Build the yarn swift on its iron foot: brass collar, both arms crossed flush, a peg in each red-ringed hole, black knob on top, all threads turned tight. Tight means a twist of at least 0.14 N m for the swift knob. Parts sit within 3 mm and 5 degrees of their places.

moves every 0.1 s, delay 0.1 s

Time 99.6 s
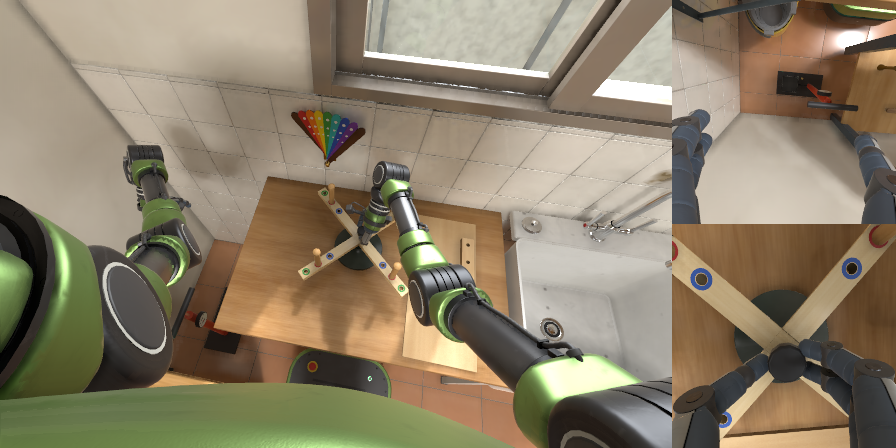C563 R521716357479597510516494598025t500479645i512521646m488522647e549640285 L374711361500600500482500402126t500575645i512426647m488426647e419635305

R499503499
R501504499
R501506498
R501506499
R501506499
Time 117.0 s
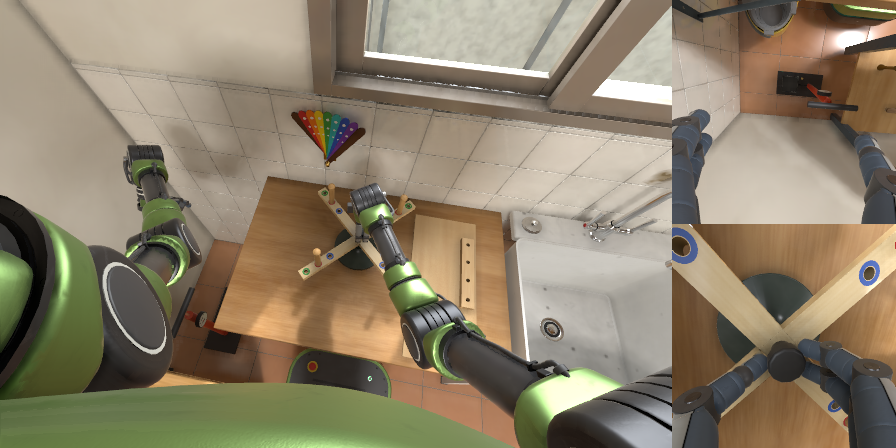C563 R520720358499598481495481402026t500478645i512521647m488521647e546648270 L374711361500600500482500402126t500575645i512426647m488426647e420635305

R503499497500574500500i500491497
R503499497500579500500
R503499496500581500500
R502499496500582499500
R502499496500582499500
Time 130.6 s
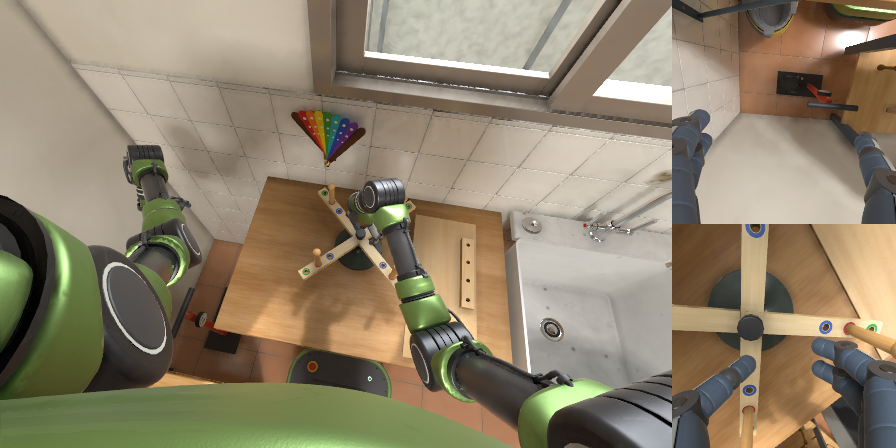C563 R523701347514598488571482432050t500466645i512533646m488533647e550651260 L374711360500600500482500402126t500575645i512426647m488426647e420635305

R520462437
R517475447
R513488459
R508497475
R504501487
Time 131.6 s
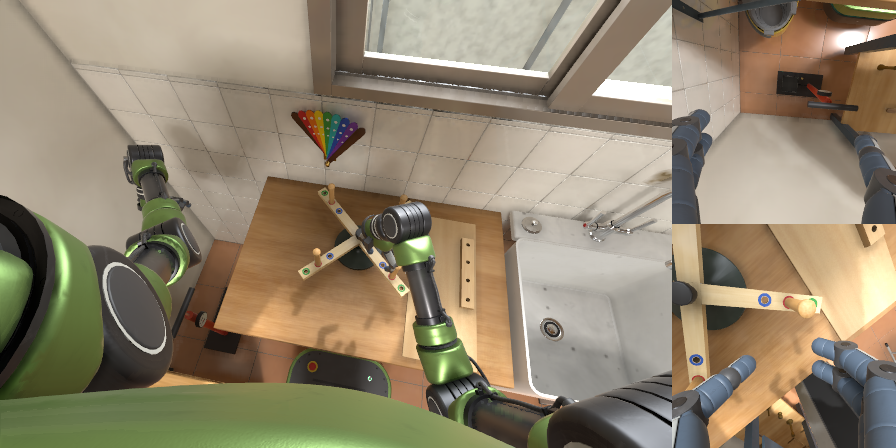C563 R530690325514598487571481432050t500466645i512533646m488533647e556655239 L374711361500600500482500402126t500575645i512426647m488426647e419635305

hold
hold
hold
hold
hold
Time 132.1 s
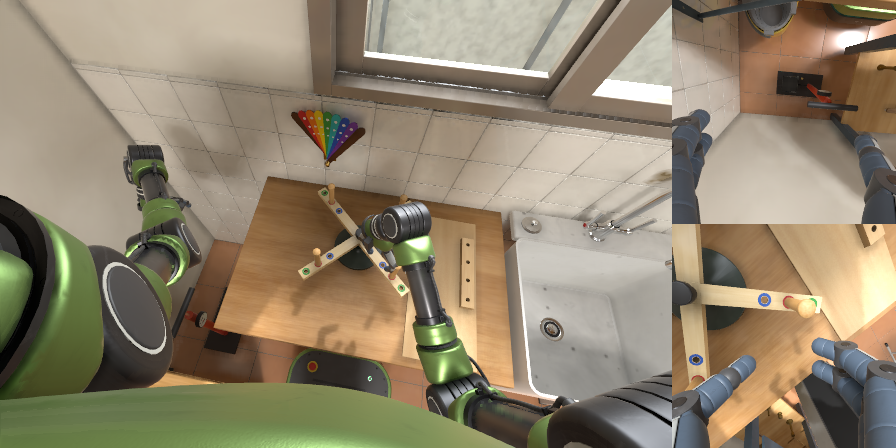C563 R530690325514598487571481432050t500466645i512533646m488533647e556655239 L374711361500600500482500402126t500575645i512426647m488426647e419635305

done
